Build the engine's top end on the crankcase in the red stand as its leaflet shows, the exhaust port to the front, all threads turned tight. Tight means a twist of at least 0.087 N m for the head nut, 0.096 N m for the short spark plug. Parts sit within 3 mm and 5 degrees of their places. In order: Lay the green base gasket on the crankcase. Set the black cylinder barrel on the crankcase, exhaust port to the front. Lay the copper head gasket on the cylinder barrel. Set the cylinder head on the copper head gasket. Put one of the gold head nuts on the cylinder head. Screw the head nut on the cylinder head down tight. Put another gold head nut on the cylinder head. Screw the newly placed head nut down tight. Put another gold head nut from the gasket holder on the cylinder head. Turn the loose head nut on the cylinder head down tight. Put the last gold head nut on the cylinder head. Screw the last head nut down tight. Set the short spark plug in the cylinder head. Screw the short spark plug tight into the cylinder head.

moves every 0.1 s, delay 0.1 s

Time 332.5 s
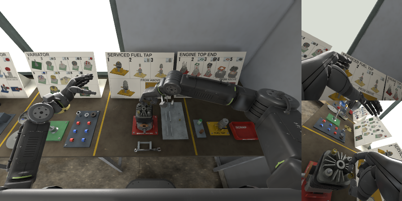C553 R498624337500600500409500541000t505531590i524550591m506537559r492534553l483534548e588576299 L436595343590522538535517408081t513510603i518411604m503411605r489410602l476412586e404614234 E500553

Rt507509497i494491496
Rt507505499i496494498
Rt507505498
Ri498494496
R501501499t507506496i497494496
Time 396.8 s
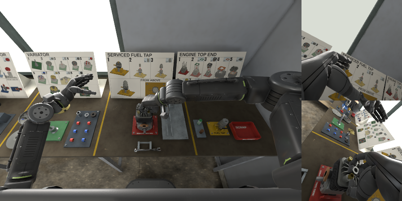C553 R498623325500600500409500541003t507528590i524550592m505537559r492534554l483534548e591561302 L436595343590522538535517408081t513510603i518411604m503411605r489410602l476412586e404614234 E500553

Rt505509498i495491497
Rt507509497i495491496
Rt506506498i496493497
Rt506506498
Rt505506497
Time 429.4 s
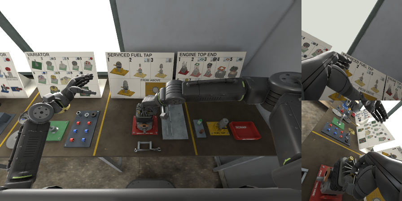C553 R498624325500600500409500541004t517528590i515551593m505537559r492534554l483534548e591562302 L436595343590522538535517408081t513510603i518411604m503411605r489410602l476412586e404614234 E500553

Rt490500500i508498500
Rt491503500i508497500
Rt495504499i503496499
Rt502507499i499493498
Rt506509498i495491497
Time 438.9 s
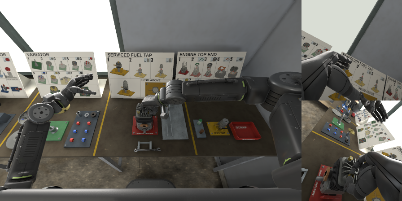C553 R498624325500600500409500541000t516530590i516548593m505537559r492534554l483534548e591562301 L436595343590522538535517408081t513510603i518411604m503411605r489410602l476412586e404614233 E500553

Rt499497500i501503500
Rt494499500i505501500
Rt491501500i508499500
Rt491503500i508497500
Rt495504500i503496499
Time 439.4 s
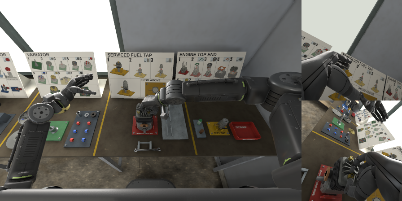C553 R498624325500600500409500541006t511527590i520552593m505537559r492534554l483534548e591562301 L436595343590522538535517408081t513510603i518411604m503411605r489410602l476412586e404614234 E500553

Rt501506499i498493498
Rt506509498i495491497
Rt506509497i495491496
Rt506506498i496494497
Rt506506497
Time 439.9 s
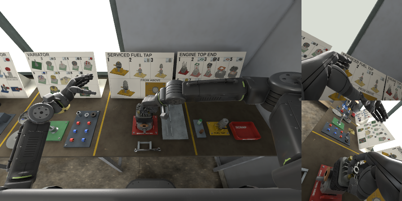C553 R498624325500600500409500541000t509532590i522546592m505537559r492534554l483534548e591562301 L436595343590522538535517408081t513510603i518411604m503411605r489410602l476412586e404614234 E500553

Rt507506497
Rt506507496
Rt506507495
Rt505508495i498492495
hold
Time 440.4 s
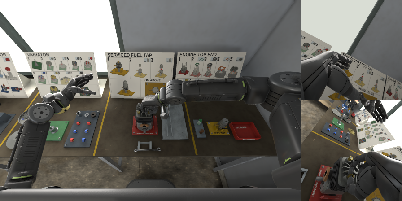C553 R498624325500600500409500541000t513530591i520547593m505537559r492534554l483534548e591562301 L436595343590522538535517408081t513510603i518411604m503411605r489410602l476412586e404614234 E500553

Rt504508496
hold
Rt502498500i497502500
Rt502496499i497505499
Rt500496499
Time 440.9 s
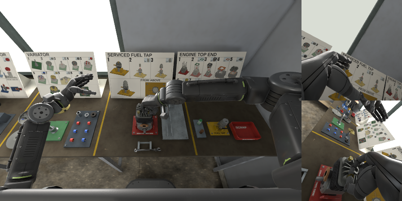C553 R498624325500600500409500541000t516530590i518548593m505537559r492534554l483534548e591562301 L436595343590522538535517408081t513510603i518411604m503411605r489410602l476412586e404614233 E500553

Rt496498500i502503500
Rt492500500i507499500
Rt491502500i509497500
Rt493503500i505496500
Rt498505500i500494499
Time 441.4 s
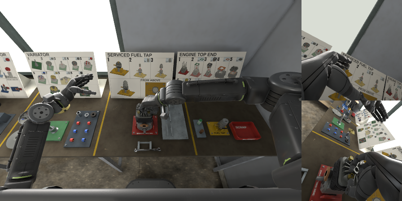C553 R498624325500600500409500541005t510527590i522551592m505537559r492534554l483534548e591562301 L436595343590522538535517408081t513510603i518411604m503411605r489410602l476412586e404614234 E500553

Rt504508498i496492497
Rt507510497i495491496
Rt507506498
Ri496494497
hold
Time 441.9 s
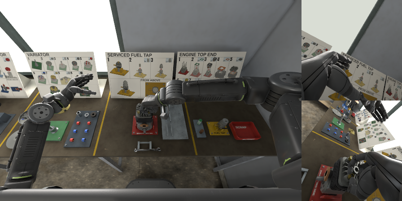C553 R498624325500600500409500541000t510532590i522545592m505537559r492534554l483534548e591562302 L436595343590522538535517408081t513510603i518411604m503411605r489410602l476412586e404614234 E500553

Rt504506497
Rt505506496i497494496
Rt505507496
Ri497493496
Rt503508496
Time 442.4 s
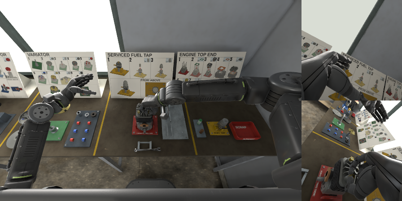C553 R498624325500600500409500541000t516530590i518547592m505537559r492534554l483534548e591562302 L436595343590522538535517408081t513510603i518411604m503411605r489410602l476412586e404614234 E500553

hold
Rt499498500i500501500
Rt498495500i500505500
Rt498494500
Rt496496499i502504499
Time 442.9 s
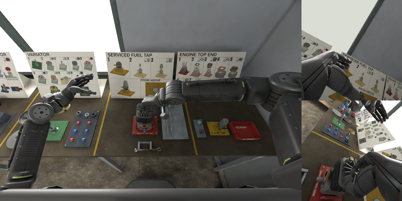C553 R498624325500600500409500541003t518528590i515550593m505537559r492534554l483534548e591562302 L436595343590522538535517408081t513510603i518411604m503411605r489410602l476412586e404614234 E500553

Rt493499500i506501500
Rt490501500i508498500
Rt491503500i507497500
Rt496504500i502495499
R501500499t502507499i497492498
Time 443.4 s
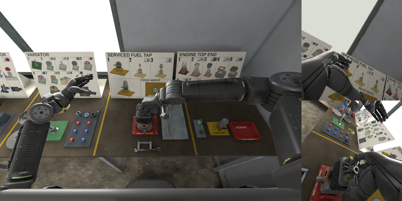C553 R498624325500600500409500541004t508527590i523551592m505537559r492534554l483534548e591562301 L436595343590522538535517408081t513510603i518411604m503411605r489410602l476412586e404614234 E500553

Rt506509498i495490497
Rt507507498
Ri496494497
Rt506506497i496494496
Rt505506497
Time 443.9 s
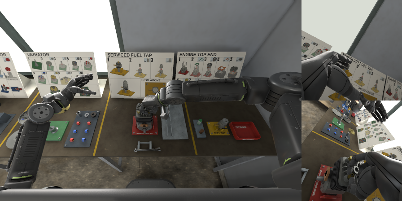C553 R498624325500600500409500541000t511532590i522545592m505537559r492534554l483534548e591562302 L436595343590522538535517408081t513510603i518411604m503411605r489410602l476412586e404614234 E500553

Rt505506496
Ri496494496
Rt504507496
Rt504507496
hold
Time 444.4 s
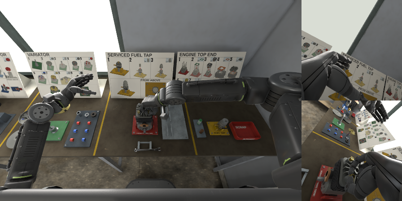C553 R498624325500600500409500541000t516531590i517547593m505537559r492534554l483534548e591562302 L436595343590522538535517408081t513510603i518411604m503411605r489410602l476412586e404614234 E500553

Rt500499499i499501499
Rt499496500i499503499
Rt498495500i498505500
Rt497496500i500504500
Rt495498500i504502500
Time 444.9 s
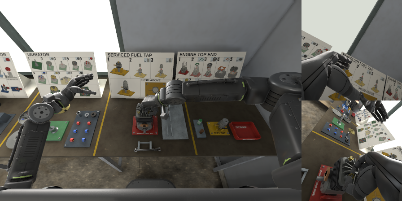C553 R498624325500600500409500541004t517528590i515550592m505537559r492534554l483534548e591562301 L436595343590522538535517408081t513510603i518411604m503411605r489410602l476412586e404614234 E500553

Rt491500500i508499500
Rt490502500i508497500
Rt494504500i504496500
Rt500506499i499494498
Rt506509498i496491497
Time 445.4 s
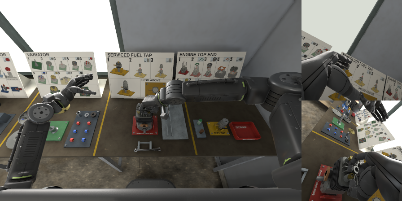C553 R498624325500600500409500541003t506528590i524550593m505537559r492534554l483534548e591562301 L436595343590522538535517408081t513510603i518411604m503411605r489410602l476412586e404614234 E500553

Rt507509497i495490496
Rt506506498i496493497
Rt506506498
hold
Rt505506497i496494496
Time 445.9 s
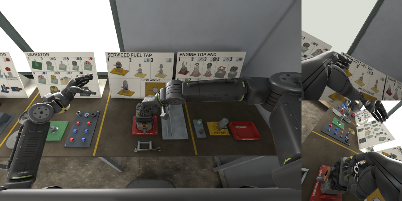C553 R498624325500600500409500541000t511532590i521545592m505537559r492534554l483534548e591562302 L436595343590522538535517408081t513510603i518411604m503411605r489410602l476412586e404614234 E500553

Rt505506496
hold
Rt505507495i498493495
hold
R502500501
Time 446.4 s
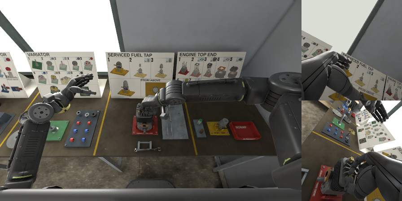C553 R498624325500600500409500541000t516530590i518547593m505537559r492534554l483534548e591562302 L436595343590522538535517408081t513510603i518411604m503411605r489410602l476412586e404614234 E500553

Rt499497500i498502499
Rt498495500i498505499
Ri499505500
Rt495497500i502503500
Rt492499500i507500500
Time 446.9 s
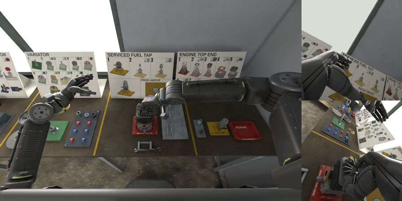C553 R498624325500600500409500541005t517527590i515552592m505537559r492534554l483534548e591562301 L436595343590522538535517408081t513510603i518411604m503411605r489410602l476412586e404614234 E500553

Rt490501500i509497500
Rt492503500i506496500
Rt497505500i501495500
Rt503508499i496493498
Rt507510497i495491496
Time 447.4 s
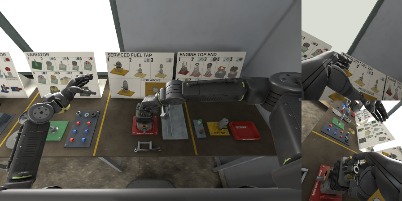C553 R498624325500600500409500541001t506529590i524548592m505537559r492534554l483534548e591562301 L436595343590522538535517408081t513510603i518411604m503411605r489410602l476412586e404614234 E500553

Rt507506498
hold
Rt506506497i496494496
hold
hold
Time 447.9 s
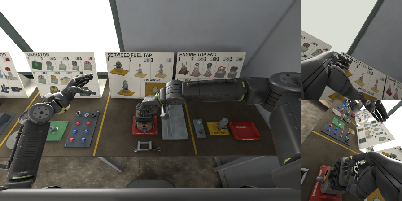C553 R498624325500600500409500541000t512532590i521545592m505537559r492534554l483534548e591562302 L436595343590522538535517408081t513510603i518411604m503411605r489410602l476412586e404614234 E500553

Rt504506496i496494496
Rt505507496
hold
hold
Rt499499500i498501500
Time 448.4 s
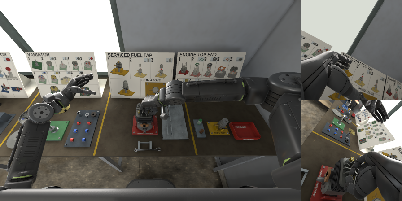C553 R498624325500600500409500541000t517531590i517547593m505537559r492534554l483534548e591562302 L436595343590522538535517408081t513510603i518411604m503411605r489410602l476412586e405614234 E500553

Rt498496500i498504500
Rt499495500i499505500
Rt497496500i501504500
Rt494498500i505501500
Rt490500500i508498500
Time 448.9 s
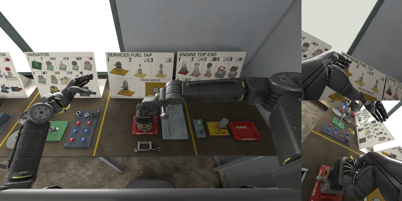C553 R498624325500600500409500541006t516526590i516552593m505537559r492534554l483534548e591562301 L436595343590522538535517408081t513510603i518411604m503411605r489410602l476412586e404614234 E500553

Rt491503500i508497500
Rt495504499i504496499
Rt502507499i499493498
Rt506509497i495491496
Rt506509497i494491496
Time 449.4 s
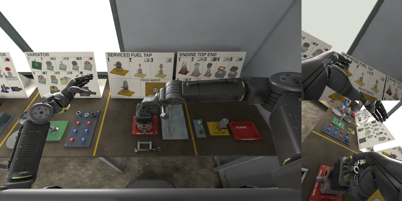C553 R498624325500600500409500541000t507530589i524547592m505537559r492534554l483534548e591562301 L436595343590522538535517408081t513510603i518411604m503411605r489410602l476412586e404614234 E500553

Rt506506498i496494497
hold
Rt506506497
Ri497494496
Rt505506496i496494496
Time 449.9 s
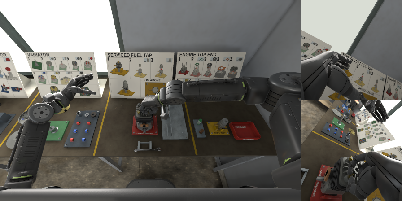C553 R498624325500600500409500541000t512531590i521546592m505537559r492534554l483534548e591562302 L436595343590522538535517408081t513510603i518411604m503411605r489410602l476412586e404614234 E500553

hold
Rt504507496
Rt503508496
hold
Rt499504497i500496497
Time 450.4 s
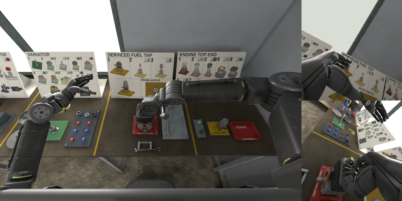C553 R498624325500600500409500541000t518531590i517547593m505537559r492534554l483534548e591562302 L436595343590522538535517408081t513510603i518411604m503411605r489410602l476412586e404614234 E500553

Rt498498499i499502499
Rt498495500i498505500
hold
Ri500503500
Rt498498500
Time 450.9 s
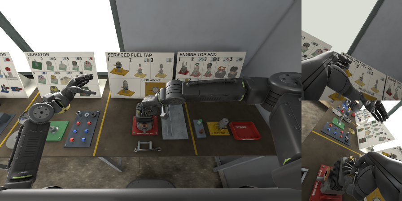C553 R498624325500600500409500541005t517527590i515552593m505537559r492534554l483534548e591562301 L436595343590522538535517408081t513510603i518411604m503411605r489410602l476412586e404614234 E500553

Ri502501500
Rt501500500i499500500
Rt500500501i499501500m500500502r500500501
Rt499500500i499501499m500499504l500500501
Rt498499500r499500502l500499502
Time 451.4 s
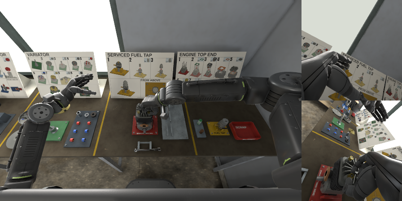C553 R498624325500600500409500541007t517526590i515553592m505537559r492533554l483534548e591562301 L436595343590522538535517408081t513510603i518411604m503411605r489410602l476412586e404614234 E500553

Rt498504500i500495499
Ri500495500
hold
Rt500503500i500499500
Rt501499499i501498499m500500499
Rt501502498i501496498m500500498r500501498l500500499
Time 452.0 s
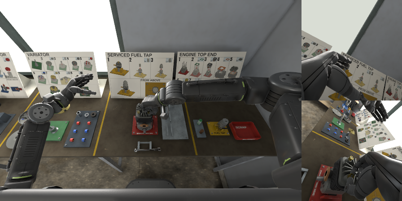C553 R498624325500600500409500541002t515529590i516549592m505536562r491534555l482533550e591562301 L436595343590522538535517408081t513510603i518411604m503411605r489410602l476412586e404614234 E500553

Rt501504497i501494497m500500497r500500497l500500498
Ri501494497m500500497
Rt501505498i501493497m500500497r500500498l501500498
Rm500500497r500500498l501500498
Rr500500498
Rm500500497r500500498l500500498
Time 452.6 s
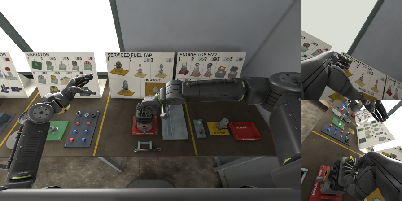C553 R498624325500600500409500541001t515529589i515549592m505536557r492533552l483533547e591562301 L436595343590522538535517408081t513510603i518411604m503411605r489410602l476412586e404614233 E500553

Rr500500498
hold
Rm500501498r500501498l500501498
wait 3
Rt500505498i501493496m500501499r500501499l500501499
hold
hold
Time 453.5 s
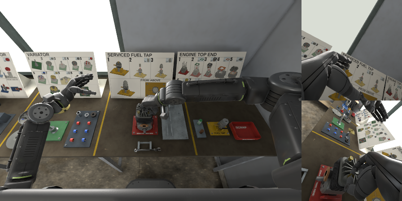C553 R498624325500600500409500541002t515529590i515549592m505538553r492535548l482534543e591562301 L436595343590522538535517408081t513510603i518411604m503411605r489410602l476412586e404614233 E500553

hold
Rr500501499
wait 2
Rt501503498i501497498m500500501r500499501l500500501
Rt500497500i500504500m500500502r500499502
Rt499497500i501505500r500499503l500499502
Rt496497500i504503500m500500502
Rt492500500i507499500m500500502r500500502
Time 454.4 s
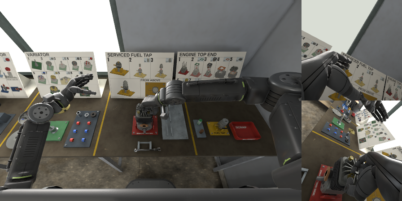C553 R498624325500600500409500541006t513527589i517553592m505538555r492535550l481534545e591562301 L436595343590522538535517408081t513510603i518411604m503411605r489410602l476412586e404614234 E500553

Rt491502500i508497500l501500501
Rt494504500i505496500m500500502r500500501
Rt499505499i500495499r500500501l500500501
Rt505508498i496492497l500500501
Rt507509498i494491497r500500501
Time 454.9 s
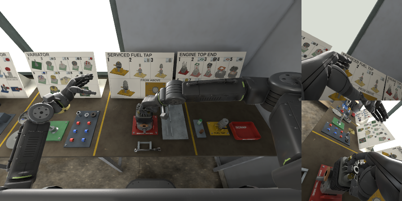C553 R498624325500600500409500541000t506532589i523546591m505538557r492535551l482534546e591562301 L436595343590522538535517408081t513510603i518411604m503411605r489410602l476412586e404614234 E500553

Rt507506499
Ri497494497
Rt507506497i498494496m500500501
Ri497494496l500500501
Rt506506496i496494496
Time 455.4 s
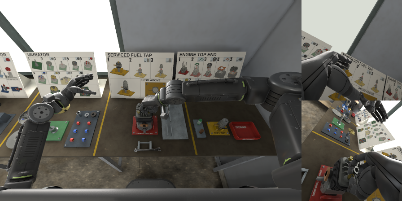C553 R498624325500600500409500541000t510532590i521547592m505538558r492535552l482534546e591562302 L436595343590522538535517408081t513510603i518411604m503411605r489410602l476412586e404614234 E500553

Rt506506496
Rr500500501
Rt504508496
Rt503509496
Rt499499499i498501499
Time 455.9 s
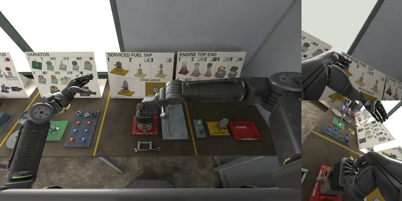C553 R498624325500600500409500541001t516530590i517548592m505538558r492535553l482534547e591562302 L436595343590522538535517408081t513510603i518411604m503411605r489410602l476412586e404614234 E500553

Rt499497499i498504499
Rt499496499i499505499
Rt497497500i502503500
Rt493499500i506500500
Rt490502500i508497500
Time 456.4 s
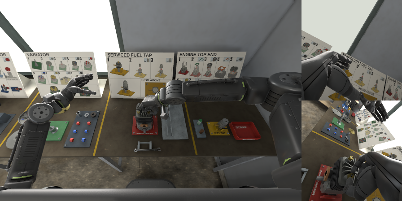C553 R498624325500600500409500541007t514526589i516553592m505538558r492535553l482534547e591562301 L436595343590522538535517408081t513510603i518411604m503411605r489410602l476412586e404614234 E500553

Rt491503500i507496500
Rt496505500i502495499
Rt503507499i498493498
Rt507509498i495491497
Rt508506498
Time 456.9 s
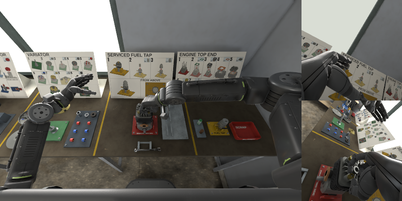C553 R498624325500600500409500541000t507532589i522546591m505538558r492535553l482534547e591562301 L436595343590522538535517408081t513510603i518411604m503411605r489410602l476412586e404614234 E500553

Ri496494497
hold
Rt507506497i496494496
hold
Rt507507496
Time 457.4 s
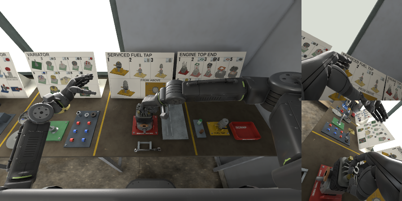C553 R498624325500600500409500541000t510531590i520547592m505538558r492535553l482534547e591562301 L436595343590522538535517408081t513510603i518411604m503411605r489410602l476412586e404614234 E500553

Ri497493496
R501501498t505508496
hold
Rt501499499i499500499
Rt501497499i500503499
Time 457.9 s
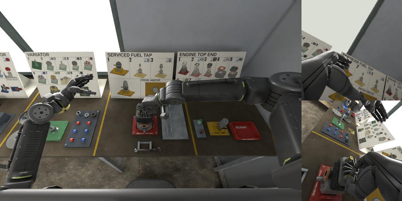C553 R498624325500600500409500541001t514530590i515549592m505538558r492535553l482534547e591562301 L436595343590522538535517408081t513510603i518411604m503411605r489410602l476412586e404614234 E500553

Rt501496499i499505499
Rt500497500i501504500
Rt495499500i504501500
Rt491501500i508498500
Rt490503500i508496500
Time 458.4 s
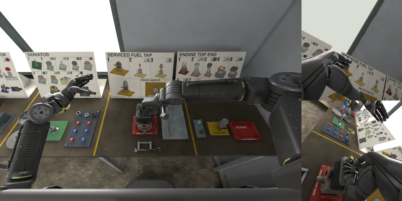C553 R498624325500600500409500541006t510527589i519553592m505538558r492535553l482534547e591562301 L436595343590522538535517408081t513510603i518411604m503411605r489410602l476412586e404614234 E500553

Rt494504500i504496500
Rt501506500i500494499
Rt506508498i496491497
Rt507509497i495491496
Rt506505498i496494497
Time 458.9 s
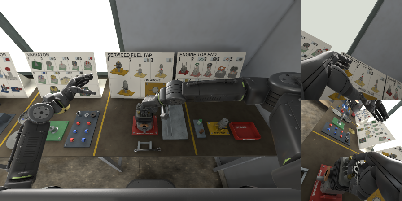C553 R498624325500600500409500541000t507533589i522545591m505538558r492535553l482534547e591562301 L436595343590522538535517408081t513510603i518411604m503411605r489410602l476412586e404614234 E500553

hold
Ri497494497
Rt506506498
Rt506506497
Ri497494496
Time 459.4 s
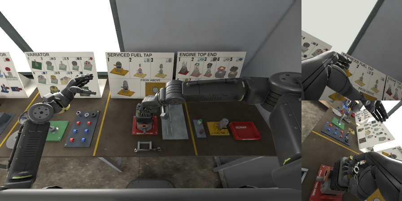C553 R498624325500600500409500541000t509532590i522546592m505538558r492535553l482534547e591562301 L436595343590522538535517408081t513510603i518411604m503411605r489410602l476412586e404614234 E500553

hold
hold
Ri497494496
Rt499499500i500502500
Rt497497500i502504500
